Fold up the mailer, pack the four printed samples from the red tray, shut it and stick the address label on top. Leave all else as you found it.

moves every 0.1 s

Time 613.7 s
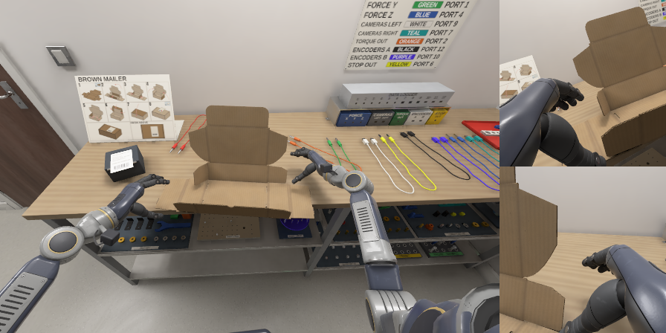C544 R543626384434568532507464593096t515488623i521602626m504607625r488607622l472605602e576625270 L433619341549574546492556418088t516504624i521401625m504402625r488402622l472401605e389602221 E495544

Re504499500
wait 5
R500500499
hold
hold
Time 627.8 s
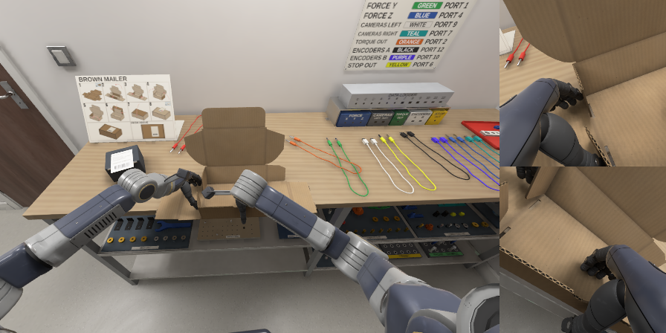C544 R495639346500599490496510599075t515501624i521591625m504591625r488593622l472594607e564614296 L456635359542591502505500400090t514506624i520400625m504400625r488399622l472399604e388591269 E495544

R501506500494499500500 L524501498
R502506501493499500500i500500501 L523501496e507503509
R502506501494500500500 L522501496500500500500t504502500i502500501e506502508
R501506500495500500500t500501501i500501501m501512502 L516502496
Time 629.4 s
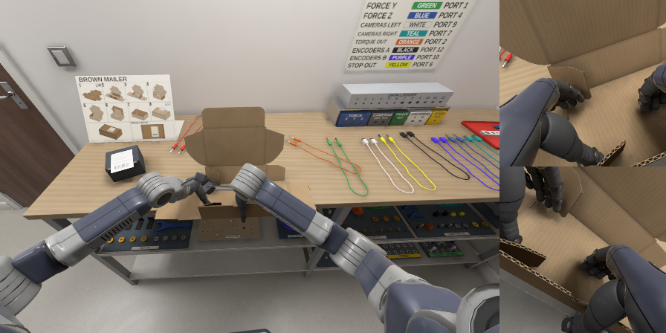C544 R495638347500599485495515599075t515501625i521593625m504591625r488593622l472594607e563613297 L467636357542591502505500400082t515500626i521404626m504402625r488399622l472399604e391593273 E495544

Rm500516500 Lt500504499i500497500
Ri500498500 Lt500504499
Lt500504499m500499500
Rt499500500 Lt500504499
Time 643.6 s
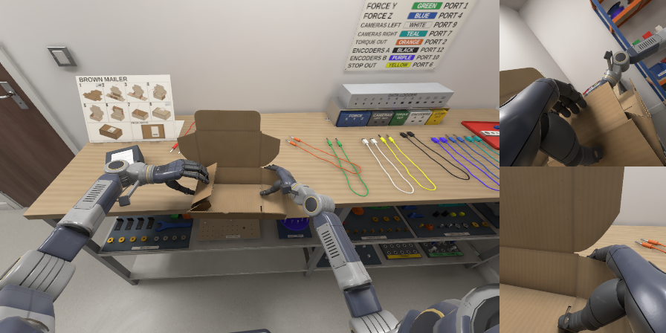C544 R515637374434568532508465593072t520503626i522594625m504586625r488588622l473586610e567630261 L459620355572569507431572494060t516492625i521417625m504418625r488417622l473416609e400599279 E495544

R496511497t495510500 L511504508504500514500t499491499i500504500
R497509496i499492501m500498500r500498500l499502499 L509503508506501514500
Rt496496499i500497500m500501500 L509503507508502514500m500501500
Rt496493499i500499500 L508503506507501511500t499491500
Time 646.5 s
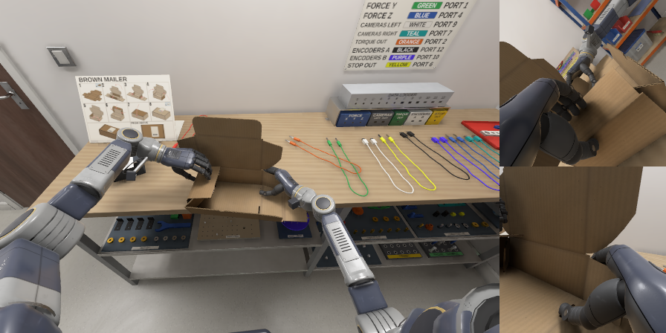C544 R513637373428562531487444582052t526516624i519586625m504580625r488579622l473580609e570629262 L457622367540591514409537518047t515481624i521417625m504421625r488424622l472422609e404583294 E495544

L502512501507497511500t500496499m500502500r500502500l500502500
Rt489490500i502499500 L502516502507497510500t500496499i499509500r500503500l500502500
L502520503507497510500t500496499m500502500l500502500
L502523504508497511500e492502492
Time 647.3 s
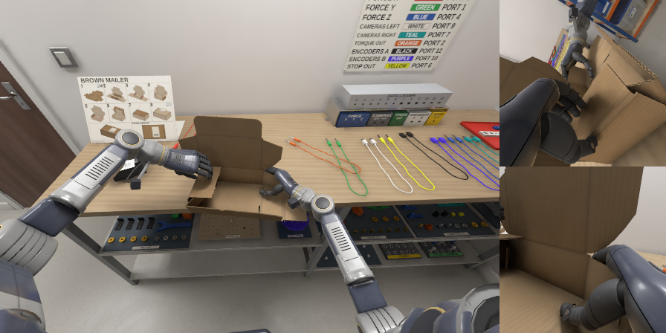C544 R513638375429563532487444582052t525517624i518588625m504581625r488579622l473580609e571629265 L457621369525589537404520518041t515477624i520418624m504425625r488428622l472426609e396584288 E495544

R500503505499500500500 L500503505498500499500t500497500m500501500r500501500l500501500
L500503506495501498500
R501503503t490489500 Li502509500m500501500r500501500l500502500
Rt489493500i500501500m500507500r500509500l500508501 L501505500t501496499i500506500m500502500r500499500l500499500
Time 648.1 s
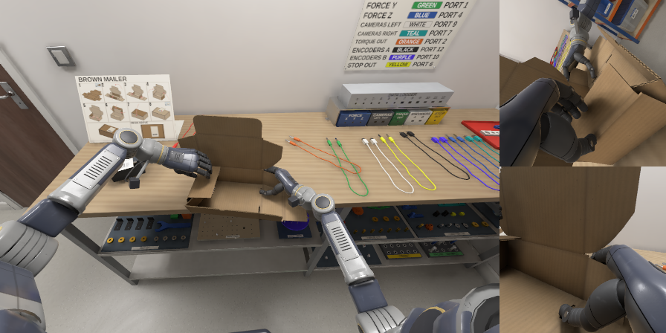C544 R513637374428562530488446583051t525515624i520584625m504578625r488576622l473577610e571629262 L457620368527589535404522518034t515475624i520424626m504428625r488428622l472426609e396585286 E495544

L500505500500499504500t500499500i501505499m500498500r500502500l500502500e498494501
R500505500i501498500 L500504499501497510500t500514502i501491501m500485502r499487502l499488500
R500507500 L499504498501495514500t500533499i501476499m500472500r500468500l500475496
R500508499 L498504498500491514500t500538497i501470497m500468498r500465498l500467490
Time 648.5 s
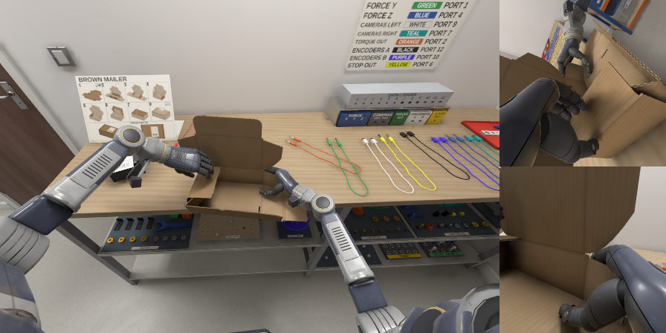C544 R513637374428562531488446583050t526515624i520584625m504576625r488574622l473575610e571629262 L457620367518591537402514515046t515481625i520422626m504419626r487422623l471421610e394580285 E495544

R500509500 L499504497500487511500i501470494l501481493
L498501495500484508500t500515495i501476492m500485496r500485496l501488494
L497500494499483506500t500507497i502483493l500494497e489484493
L497499494499482503500i501489495l500495497e490484493
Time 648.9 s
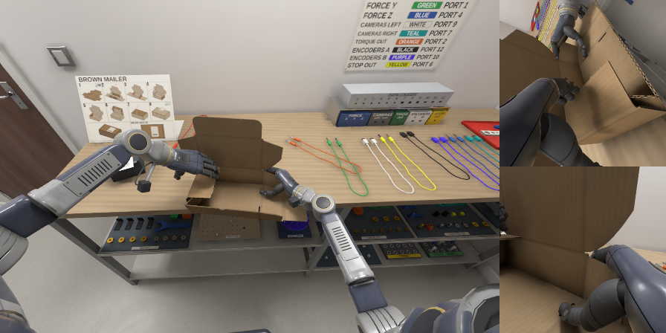C544 R513638374428562530488446583048t527516623i521584625m504576625r488574622l473575610e571629263 L454621366495593538400498492096t515517620i521382618m504389622r487388619l472392600e390574283 E495544

R499507500 L497500493499482501500i501499500m500499500r500499499
L497501493499483500500i500507504
L498501493499483500500i499509504l499498498
L498501492499483500500i499508504
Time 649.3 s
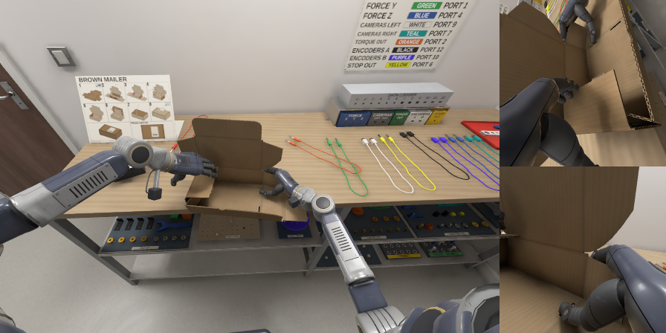C544 R513638374428562530488446583048t527517623i521583625m504576625r488574622l473575610e571629263 L453621363487593534405498469096t515518619i522381618m504386621r487387618l473392600e386570280 E495544

L498502492499482501500i499508504m501502501e496485498
L498503492499482501500i499509504l499496497e498486500
L498503492498482501500i499510504m501503501e499489501
L498504491498482501500i499511504
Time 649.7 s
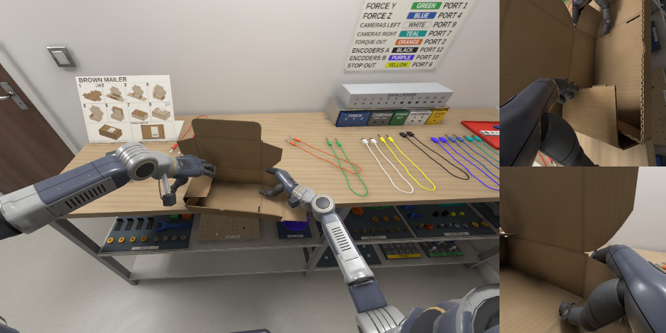C544 R513638374428562530488446583048t527517623i521583625m504576625r488574622l473575610e570629263 L453620359479593529418499443096t515518619i521383619m504387622r487387618l472391599e384565279 E495544

L498505491498482501500i499512504
L499506491498482501500i500512505l500498499
L500507491497482501500i500513505
L501507492497482502500l500499499
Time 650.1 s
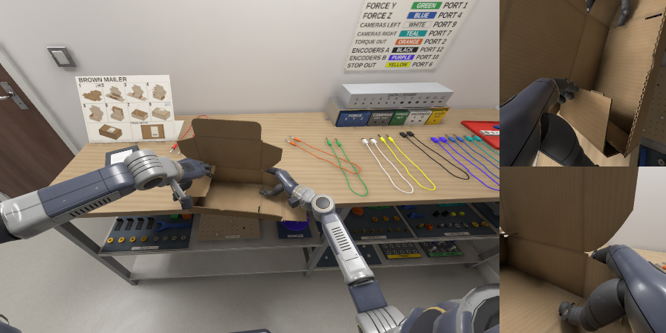C544 R513638374428562530488446583048t527517623i521583625m504576625r488574622l473575610e570629263 L454620355475594523433501426096t515518619i521383618m504388622r487387618l472390598e385566280 E495544

L502507493497481502500i500516506m500501500l500501500e510503514
L503508494499481500500i500517506e512505514
L502510495501483499500i499518506e508509509
L499512496504489498500i499519506m500499499
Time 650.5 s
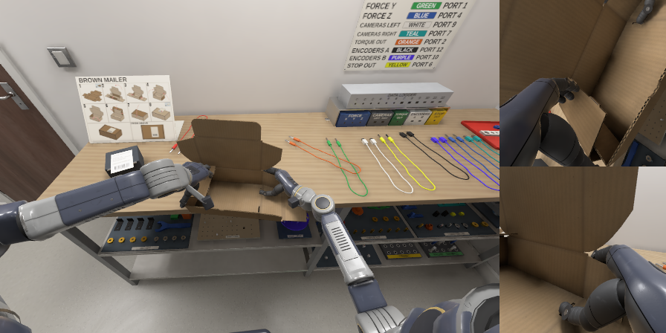C544 R513638374428562530488446583047t527517623i521583625m504576625r488574622l473575610e570629263 L457621352473594519456505410096t515518619i522384619m504389622r487387618l472390598e389569284 E495544

L496513497506493498500i498519506
L495513497506495497500i498520506m500499500l500500501
L495514497506495497500i498520506
L496514498507495497500
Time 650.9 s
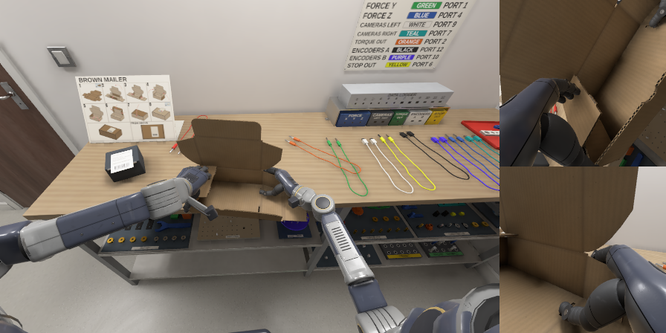C544 R513638374428562530488446583047t527517623i521583625m504576625r488574622l473575610e570629263 L458624351478593530463520409096t515518619i520394622m504387622r487387618l472390598e387578279 E495544

L499510499506497497500i500512503
L499507499502498499500i500509503
L498506500i500508503
Li500506502
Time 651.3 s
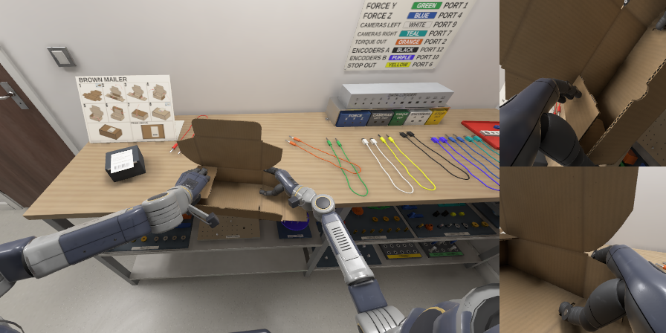C544 R513638374428562530488446583047t527517623i521583625m504576625r488574622l473575610e570629263 L458625351481591536466529410096t515518619i520395623m504388622r487387618l472390599e387583276 E495544

Li500505502
Rt492492501 Lt500496503i501506503m500505503r500505503l500508505
Rt492493501m500501500r500502500l500503500 L497504502500499501500t500490505i501509502m500512503r500512503
Rt489495501i500498500m500503500r500505500l500506500 L498504503501500501500t500488505i500509502m500512503r500512503
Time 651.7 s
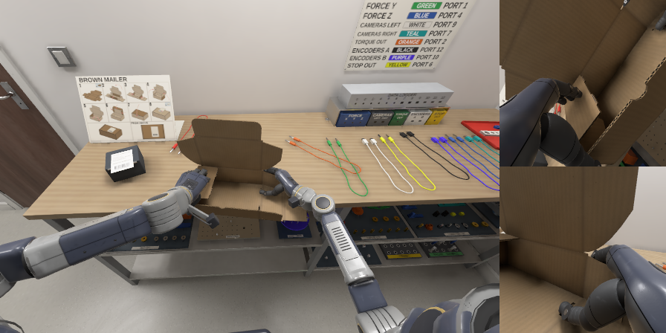C544 R513638374428562530488446583047t527517623i521583625m504576625r488574622l473575610e570629263 L458625351481591537466529410096t515517621i521394624m504390624r487390620l472395602e387584275 E495544

Rm500504500r500507500l500507500 L498504503501501501500t500492503i500502501m500510501r500509501l500501501
Rt488495501l500505500 L498504503501501501500i500506501l500504502
Rt486494501i500498501m500502500 L499503503501500501500t500497501i500506501m499500500r500506500l500506503
Rt484493501 L499503504502500501500t500492502i500509501m500500501
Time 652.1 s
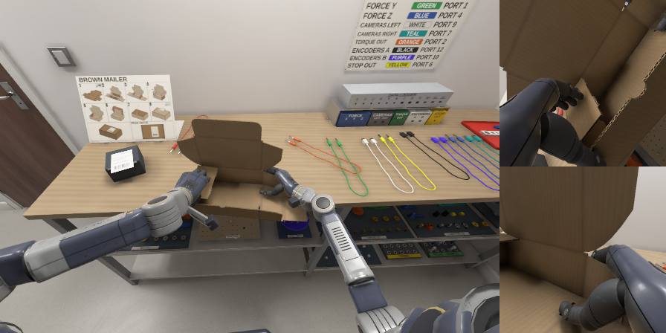C544 R513638374428562530488446583048t527518623i521582625m504580625r488581622l473583610e571629263 L458625352481589541465532412092t515508624i521399625m504402625r487401622l472401605e387585274 E495544

Rt482492501i500498501 L500502504502501501500t500486503i500510502m500501500r500503500
Rt480491500i500498500 L500501503502501500500
Rt481490500i500498500 L500501502501501500500t500490502i500507501m500503500r500501500l500499500
Rt479489500 Lt500499500i500502500m500501500r500502500l501500500
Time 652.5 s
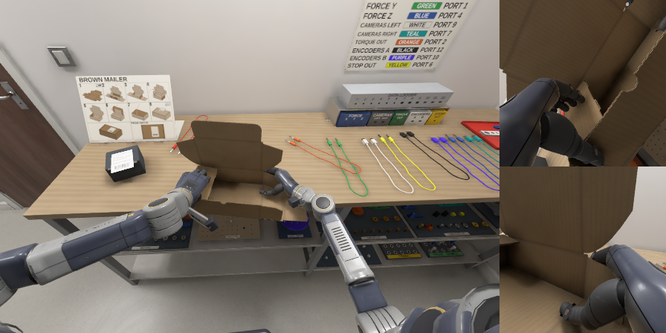C544 R513638374428562530488446583048t525517624i521580626m504581625r488581622l473583610e571629263 L459626354482588544463535414079t515499626i521406626m504403626r487405622l472405607e388586274 E495544

Rt477489499 Lt500501500m500499500l500501500
Rt476488498 Lm500499500
Rt474487497 Lt500499500
Rt472487497i500500499
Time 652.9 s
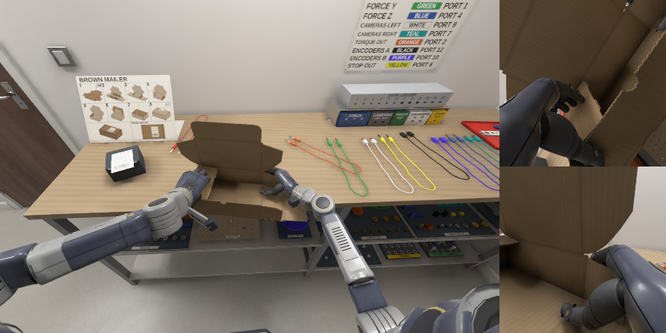C544 R513638374427562530488446583048t524517624i521580626m504581625r488581622l473583610e571629263 L459626354482588544463535414081t515501626i521406626m504403626r487407622l472407607e388586274 E495544

Rt471486497 L500501501500500501500
Rt471486496 L501503501498499505500e504493511
Rt471485496 L502505502495497509500m500501500r500501500
Rt470484496i501500500 L503506502494497510500i500502500
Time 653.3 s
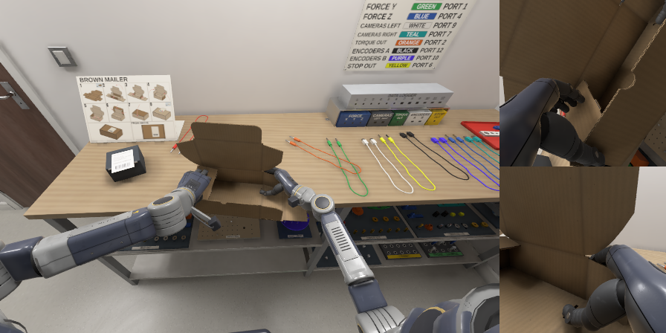C544 R513637374427562530488446583049t521516624i520580625m504581625r488581622l473583610e571629263 L459627354475588541463530412080t515500626i521406626m504403626r487407622l472406607e390584278 E495544

Rt480488499r500498500l500498500 L503506502494497511500t500499500
Rt491498500i500497500m500498500r500494500l500494500 L502506503495497511500t500497500i500503500m500501500
Rt494505499i500494500m500497499 L503506503495497511500t500496500i500504500
Ri500495500 L502506502494497511500t500494501m500502500r500501500l500501501
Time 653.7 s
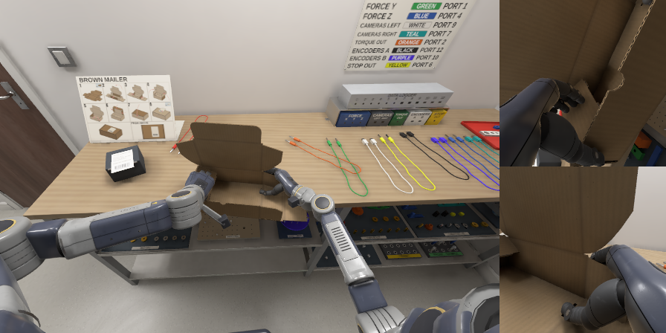C544 R513638374428562530488446583044t524520624i521579625m504579625r488576622l473578610e571629263 L459628354459585533463518409078t515499626i521407626m504404626r488408622l472406607e396581287 E495544

Rt492502500i500494500m500496500r500496500l500497500 L502506502494497510500t500496500i500503500r500502500e516492519
Rt492497501r500495500l500495500 L501505501496498506500t500498500l500502501
Lt501500499i500499500
Rt491494501 Lt501501499i500499500r500502500l500502501
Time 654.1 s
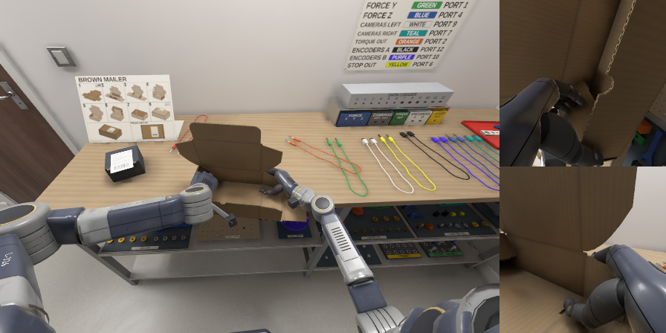C544 R513639374428562530488445583036t524525623i521576625m504575625r488571622l473573610e570629262 L459630354450582528464509407076t514499626i521410626m503405625r488410622l472408608e400579292 E495544

Ri500498500
Rt491493501 Lt500502500
R500506500t491491501i500500501m500502500r500503500l500503500 L497501499498502499500t500504500i500497500m501498500r500497500l500497499
R500507501t491488501i500504500m500505500r500508500l500508500 L495501498497505499500t500508499i500491500m501494500r500489501l500492497
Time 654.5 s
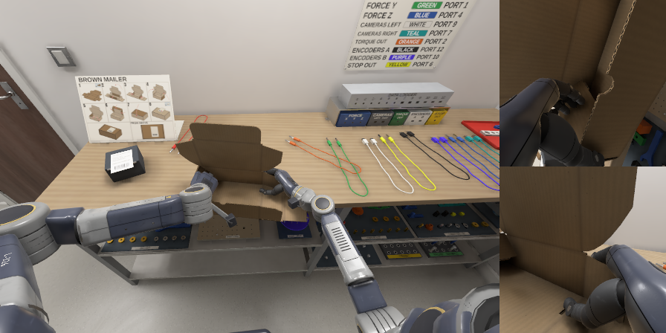C544 R513639374428562531488445583036t524525623i521576625m504575625r488571622l473573610e570629262 L459630354451582528463509407078t515501625i521409626m503405625r488411622l472409609e399579291 E495544

R500508501501500499500t491486501i500506500m500507500r500512500l500511500 L492501498497511499500t500509499i500490500m500491500r500488500l501492496
R500509502t490485501i500506499l500509499 L490501500497516499500t500507499i500494500m500492500r500490500l500492496
Rt488482502i500504500 L489501503497518499500i500495499m500494500r500493499l499493496
Rt486480501i500501500l500502500 L490500506497519499500m500497500e481480483
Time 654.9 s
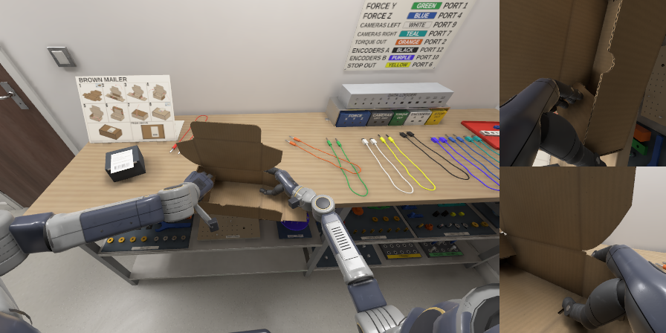C544 R513639374428562531488445583043t526524623i521582625m504582625r488582622l472584609e570629263 L456630354457584533447506415096t515510624i521398625m504395625r488398622l473402606e391575284 E495544

Rt484477501 L491500507497519500500e484474487
Rt482475500 L492500508497519500500
Rt480473500 L492500509497519500500t500497501i500502501r500505500l499500500
Rt478472499 L493499508497518500500t500492502i500505501m500502500
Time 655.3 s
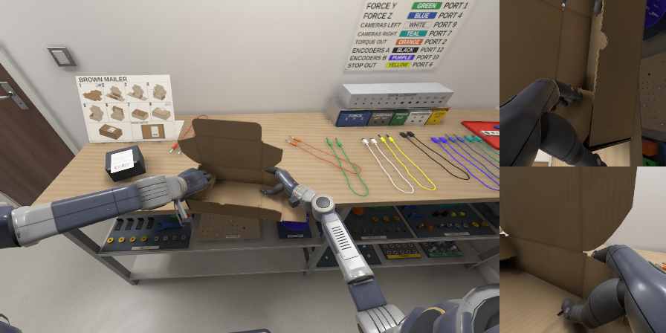C544 R514638375428562531488445583046t525522623i521583625m504582625r488583622l472585609e571629263 L453630357467586540425502434096t515511623i520396625m504393625r488395621l472400605e385563280 E495544

Rt476470497 L496499506498511500500t500486503i500508502m500504500l500499500
Rt474469496 Lt500503499i500499499m500502500r500496500l500494497
Rt472468495 Lt500507498i500499500
Rt471468494 Li500499500
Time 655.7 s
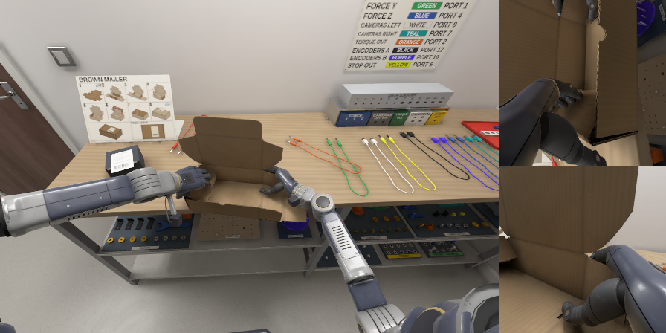C544 R513638375427561531489445583048t523519624i521583625m504582625r488583622l472585609e571629263 L452629359473586542417501445093t515505625i521397625m504396625r488397622l472398604e386556280 E495544

Rt486483499i500498500m500499500 L500500501500500500500t500496500i500506501m500504500r500504500l500502501
Rt492495500i500495500m500498500 L501501504500505500500t500486501i500510501m500513501r500512500l500509504
Rt493502500i500492500m500496500r500495500l500495500 L501503507499510499500t500486501i500514501r500512500l500508504
Rt492498501i500494500m500497500l500494500 L500503506499511499500t500488500i500513500m500512500r500512500l500503502
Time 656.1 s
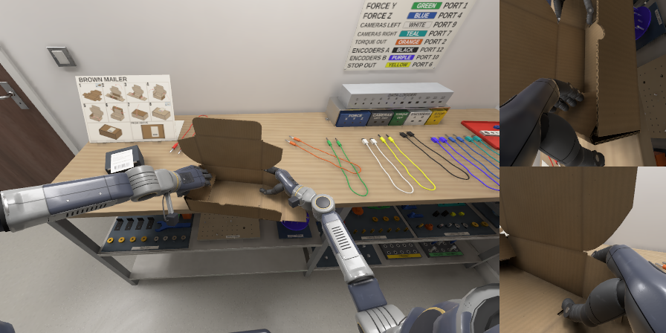C544 R513639374428562530488445583041t526524623i521579625m504580625r488582622l472584610e571629263 L452630360477587544413502451079t515498625i521404625m504404626r488405622l472404606e387551282 E495544

Rt490498500i500492499m500493499r500491500l500491500 L499502505500509499500t500489500i500498500m500497500r500512500l500502501
Rm500493500r500490500l500490500 L499502504500508499500t500487500r500512500l500509503e515473511
Rt489495501r500491499 L499501506500507500500t500488500m500494500r500512500l500512502e508488506
Rt489493501i500496500r500494499l500495500 L499501508500508500500t500490500r500499500l500513501e491523495
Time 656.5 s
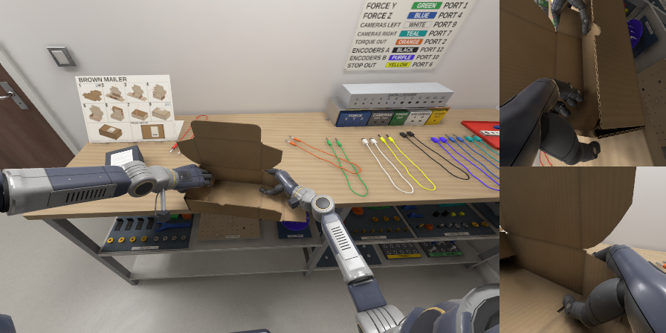C544 R513639374428562530488445583031t527527622i521575625m504573625r488570622l472572610e570629263 L452630363484587547407503463067t515484625i521402625m504401626r488417622l472413610e391542285 E495544

Rt489492502 L500502507500510499500t500497499i500506501m500503500r500491500l500494498e482546488
Rt489491502i500497500 L500502506499511499500t500499499i500507501m500505500r500491500l500490498e486550489
L501502507499512499500t500499499i500507500m500505500r500496500l500492499e495545494
Rt489491502 L502502507500513499500i500506500m500503500r500501500e500537497
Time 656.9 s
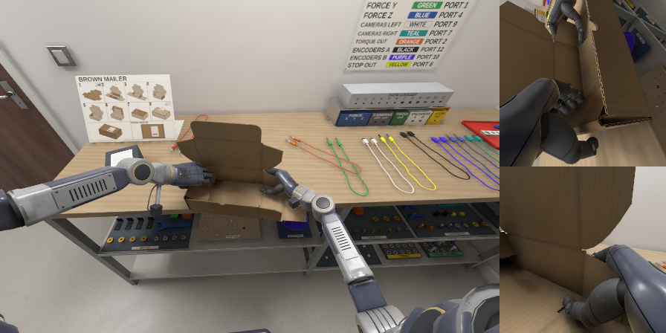C544 R514639374428562531488445583031t526527623i521574625m504572625r488568621l472570610e571629263 L453630366493587548402504479058t515480624i521406626m504406625r488410622l472408608e386561280 E495544

L503502506500513499500t500498500i500505500m500503500r500501500l500501501e504529501
Ri500499500 L503502506500513499500t500498500i500504500m500503500l500502501e507523505
L503502506500514500500t500498500i500503500m500503500r500501500l500502501
L504502506500514500500t500497500i500503500m500503500l500503500
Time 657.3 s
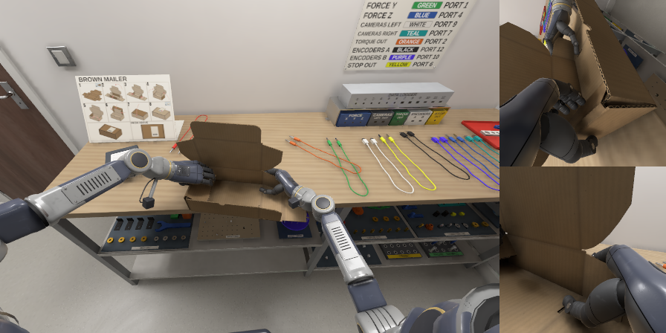C544 R514639374428562531488445583031t526527623i521574625m504572625r488568621l472570610e570629263 L454631368504587548400505499052t515477624i521411625m504409625r488411622l472410609e388572282 E495544

Rt489490501 L504502506500514501500i500503500
L503503505501510502500t500496500i500503500m500502500r500501500l500502500
L502504504502504502500t500494499i500503500m500502500
Rt489490502 L501504503503500503500t500491498i500503500m500503499r500501500l500501500
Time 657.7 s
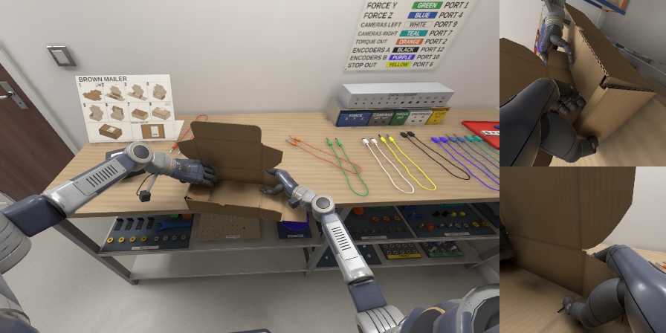C544 R514639374428562531488445583031t526527622i521574625m504572625r488568621l472570610e571629263 L455632370510587548401504514050t516478624i521413625m504412625r488412622l472413609e392575285 E495544

L501505503503498503500t500490498i500504500r500501500l500502500
L501506503504497503500t500490498i500505500m500503500r500502500
L501506503504498503500t500490498i500506500
L501507503505499502500t500489498i500507500m500503500r500502500l500501500
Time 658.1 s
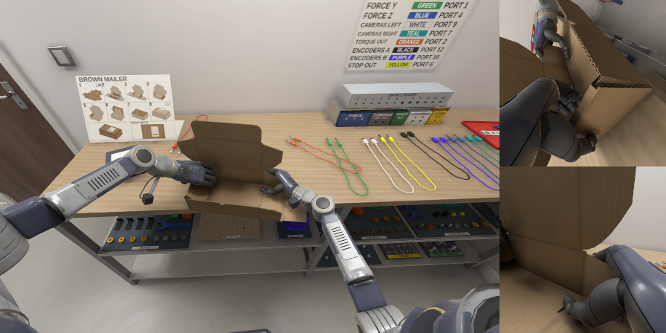C544 R514639374428562531488445583031t526527622i521574625m504572625r488568621l472570610e571629263 L455633371505585553401499512043t515474623i521415625m504415625r488414622l472415609e391575284 E495544

L500509503507499500500t501488498i500507500m500503500r500502500l500502500e498506495
L500510502508499499500t501487497i500507500m500503500r500502500e498510494
L501510502508500499500t502487497i500508500m500503500r500502500l500502500
L501508502505500500500t502486496i500508499m500504499r500503500l500502500
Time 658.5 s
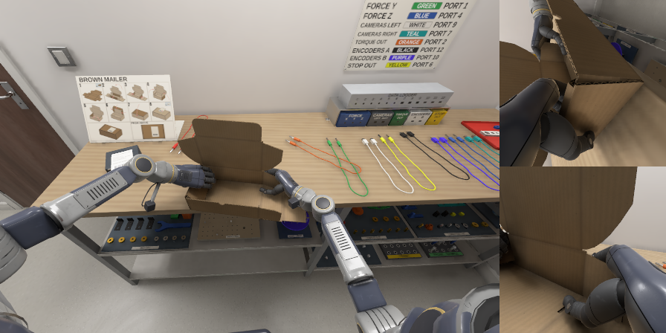C544 R514639374428562531488445583031t526527623i521574625m504572625r488568621l472570610e571629263 L454636372505579561401498511036t514470623i521419625m504418625r488416622l472417609e390579281 E495544

Lt503485496i500509499m500504499l500503500
Lt503484495i500508499m500504499r500503500
Lt503484495i500509499m500503500r500503500l500502500
Lt504483495i499509499m500503500r500503500l500502500
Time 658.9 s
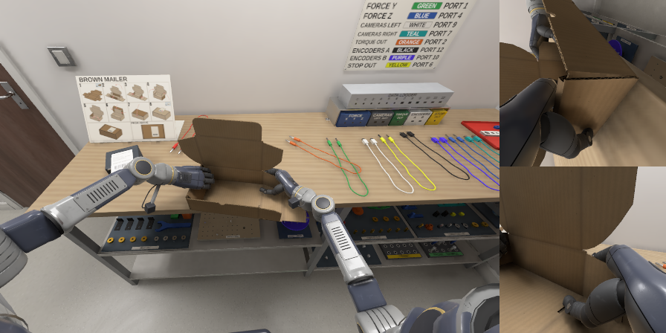C544 R514639374428562531488445583031t526527623i521574625m504572625r488568621l472570610e571629263 L454637373505577563401498511025t514464622i521425625m504423624r488419622l472421609e390580281 E495544

L505501500501500500500t504483495i499508499m500503500r500503500l500503500
L505500501503500499500t504482494i499507499m500503500r500503499
L505500503505501499500t503481493i500508499m500504500r500504499l500503500
L505500503505502499500t503481493i500507499
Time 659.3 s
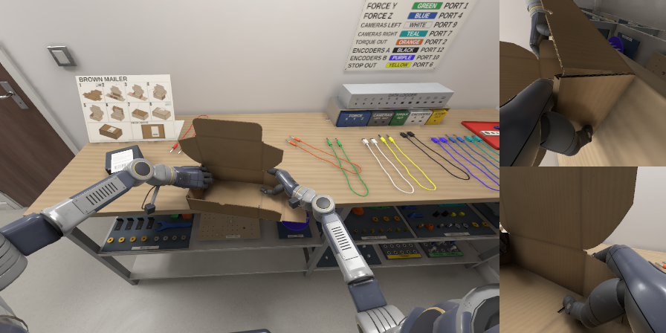C544 R514639374428562531488445583031t526527623i521574625m504572625r488568621l472570610e571629263 L453637374505575566401498510018t516461621i520430624m504427624r488423621l472423609e390582279 E495544

L506499503505502499500t503480492i500507498m500504499r500503500l500503500
L506499503506501499500t503479491i500507498m500504499r500503500l500503500
L506499502505501499500t502478490i500508498m500504499l500503500
L506499501503501499500t501478490m500503500r500503500
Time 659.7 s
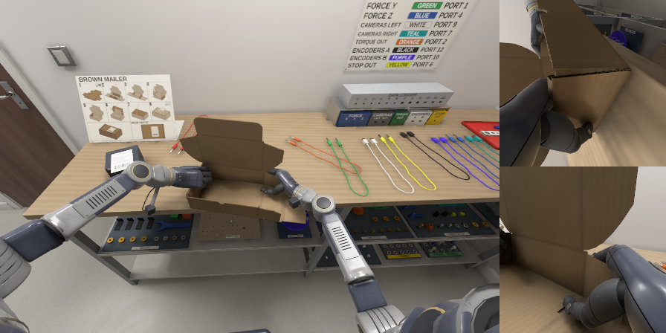C544 R514639374428562531488445583031t526527623i521574625m504572625r488568621l472570610e571629263 L453636376506569572401497511008t518457621i521436623m504432623r488427621l472427609e390585278 E495544

L505499500502501499500t500477489i500507499m500503500r500503500l500502500
Lt500476488m500503500r500503500l500502500
Lt500475487i500509497m500503499r500503500l500503500
L505499499t500473486i499510497m500503499r500503500l500503500
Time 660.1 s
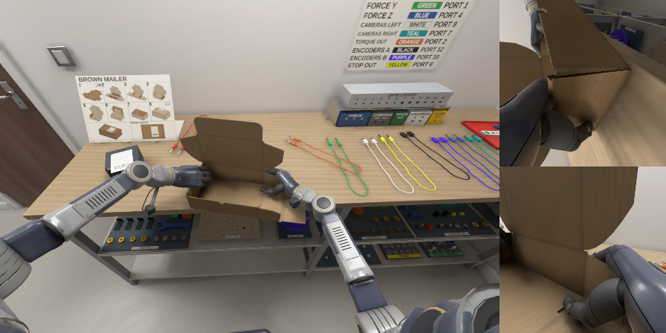C544 R514639374428562531488445583032t526526623i521574625m504572625r488568621l472570610e571629263 L452636376506569572401497511005t518456621i521437624m504435623r488430621l472429609e390585277 E495544

Lt500472485i499511496m500504499r500503500
Lr500503500
R497507499 Lr500503500
Lr500503500
Lt499473485
L504501498t498476488i500509497m501503499r500503500
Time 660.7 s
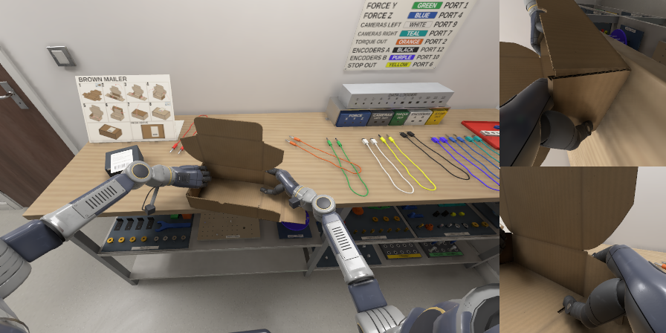C544 R514639374428562531488445583032t526527623i521574625m504572625r488568621l472570610e571629263 L452636376506569572401497511004t518455622i521437624m504435623r488435621l472432609e390585277 E495544

L504504499t497481490i500506498m501501499r500502500
L504507499t497484493i500505499m500501500
L504511499t496486494i500503499m499500500
L504514499502502499500t497488495i500502500
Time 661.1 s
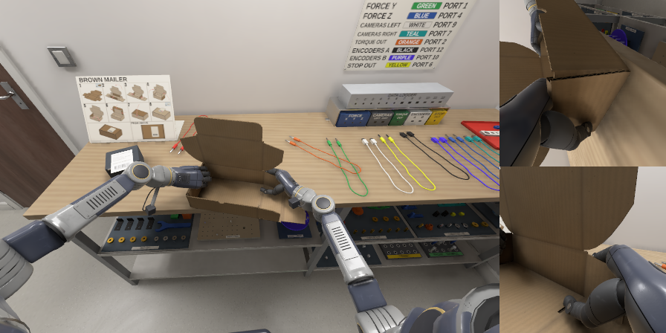C544 R514639375428562531488445583031t525527623i520575625m504572625r488568621l472570610e570629263 L452636376506569572401498511005t516456622i521437624m504435623r488435621l472432609e390586278 E495544

L503517499t501486494i500503499m500499500
L503519500t502487494r500501500e505513497
Lt503487495e504513496
Li500502500
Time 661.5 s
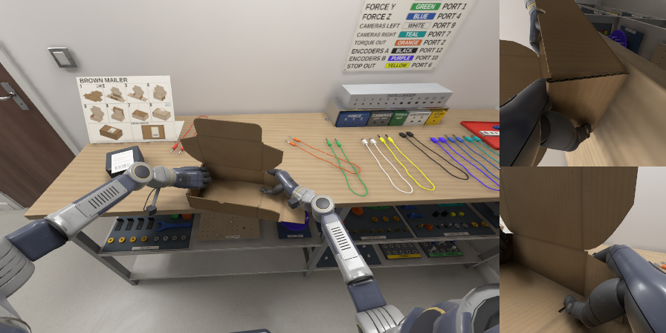C544 R514640375428562531488445583031t525527623i520575625m504572625r488568621l472570610e570629264 L452637377506570571401498510006t514457622i521437624m504434623r488436621l472432609e390585279 E495544

hold
Lt503488496i500501500
L502517500t503490496m500499501r500499500
Lt503492497i500499500m500498501
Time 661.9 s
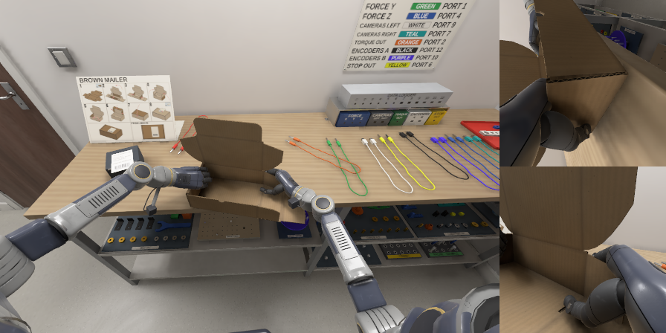C544 R514639375428562531488445583031t525527623i520575625m504572625r488568621l472570610e570629264 L452638377506570571401498511007t513458623i521437624m504434624r488436621l472432609e390585279 E495544

L502517500t503494498i500497500m500497501
Lt503496499i500497501
L502518500t502497499
Lt502497499i500498500m500499500
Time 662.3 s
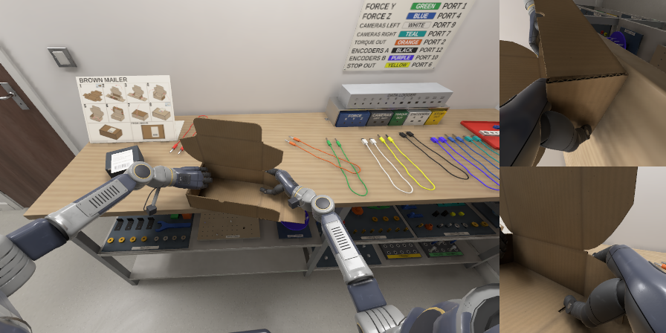C544 R514639375428562531488445583031t525527623i520575625m504572625r488568621l472570610e570629264 L452638377506571570401498511012t513460623i521434625m504431625r488435621l472432609e390585280 E495544

Lt502497499i500498500
hold
Lt502497499
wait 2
Lm500499500
Lt502497499
hold
